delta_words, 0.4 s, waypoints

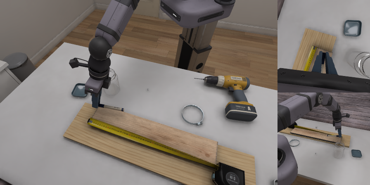R -207 568 373, -28 95 -11, 18 16 97, 12. Camera 670, -3 80 60, 100 4 0

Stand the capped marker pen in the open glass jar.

R right 5 up 94 away 51 tipaway 11 cw 7 tipleft 22 close 5
